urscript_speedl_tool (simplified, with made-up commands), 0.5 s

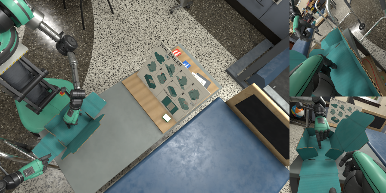R -413 1076 64, 1 90 43, 91 -19 38, 39, tips 15 10 115, 15 84 116, 6 44 74, -10 40 66, -22 39 59. L -292 1125 279, 11 99 -9, 57 1 82, 60, tips 14 6 125, 13 -94 127, 7 -45 63, -10 -43 56, -22 -42 51. Base. Camera 1141, 11 92 37, 99 -12 0

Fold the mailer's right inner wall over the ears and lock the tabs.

right: speedl(in_tool([0.008, -0.051, 0.121, -0.03, -0.05, -0.75]), a=5)
right: rq_move(151)
right: set_thumb([0.000, 0.000, 0.000])
right: set_index([0.000, 0.000, 0.000])
right: set_middle([0.000, 0.000, 0.000])
right: set_ring([0.000, 0.000, 0.000])
right: set_little([0.000, 0.000, 0.000])
left: speedl(in_tool([0.000, 0.000, 0.000, 0.00, 0.00, 0.00]), a=5)
left: rq_move(134)
left: set_thumb([0.000, 0.000, 0.000])
left: set_index([0.000, 0.000, 0.000])
left: set_middle([0.000, 0.000, 0.000])
left: set_ring([0.000, 0.000, 0.000])
left: set_little([0.000, 0.000, 0.000])
set_base([0.000, 0.000, 0.000])
